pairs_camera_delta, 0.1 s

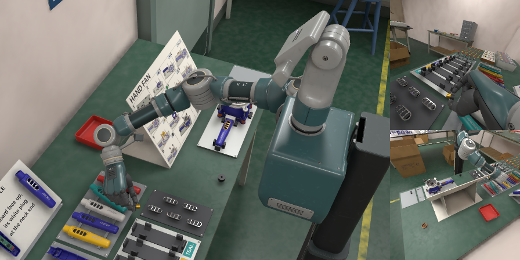R -187 226 1374, 39 79 47, -10 54 -84, 9, tips 15 30 124, 15 64 125, 7 44 67, -10 40 60, -21 40 54. Base. Camera 1963, 5 -69 -72

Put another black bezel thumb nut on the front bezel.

position x=+1 y=-21 z=-22 rotation rx=+0.0 ry=+0.1 rz=-0.1 grip=-9 thumb thumb_x=+1 thumb_y=+11 thumb_z=-3 index index_x=+1 index_y=-10 index_z=-3 middle middle_x=+0 middle_y=+0 middle_z=-2 ring ring_x=+0 ring_y=+1 ring_z=-2 little little_x=+0 little_y=+0 little_z=-1 | base forward=+0 left=+0 turn_left=+0.0
